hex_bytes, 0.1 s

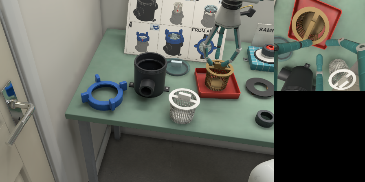R 287 575 801, 0 100 0, -20 0 -98, 33, tips 0 -24 199, 20 11 199, -19 11 199. Camera 1518, 1 67 74, 100 -1 0

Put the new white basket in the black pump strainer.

77C8F6815806800840CDC800800800800800800800800800
